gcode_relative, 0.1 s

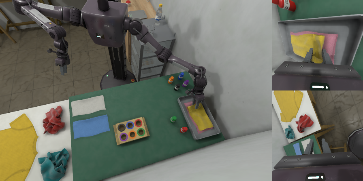R 433 -244 161, 49 -9 -87, -87 -11 -48, 28. L 451 774 42, 46 20 -87, -81 -30 -50, 32. Base. Camera 911 362 996, -46 -6 -89, -18 98 3

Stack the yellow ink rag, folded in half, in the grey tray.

T2 G91 G1 X0.3 Y0.4 Z0.8
